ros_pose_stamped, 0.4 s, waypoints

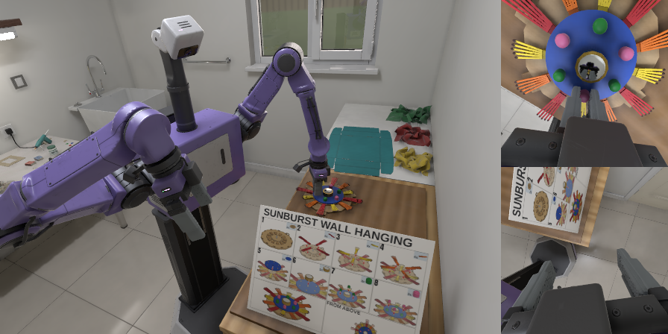R 396 -244 405, 24 20 -95, 64 -77 0, 94. L 317 374 56, 0 0 -100, 70 -71 0, 14. Base. Camera 801 -499 791, -60 61 -52, 75 65 -9
right_pose: {position: {x: 0.3956, y: -0.2441, z: 0.4050}, orientation: {x: -0.928, y: -0.337, z: -0.147, w: 0.053}}
right_gripper: {position: 0.0940}
left_pose: {position: {x: 0.3173, y: 0.3744, z: 0.0561}, orientation: {x: -0.925, y: -0.380, z: 0.002, w: 0.001}}
left_gripper: {position: 0.0143}
base: {forward: 0.0000, left: 0.0000, turn_left: 0.000}

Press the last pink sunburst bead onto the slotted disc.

right_pose: {position: {x: 0.3955, y: -0.2443, z: 0.4050}, orientation: {x: -0.928, y: -0.337, z: -0.147, w: 0.054}}
left_pose: {position: {x: 0.3178, y: 0.3740, z: 0.0458}, orientation: {x: -0.925, y: -0.380, z: 0.001, w: 0.001}}
left_gripper: {position: 0.0000}
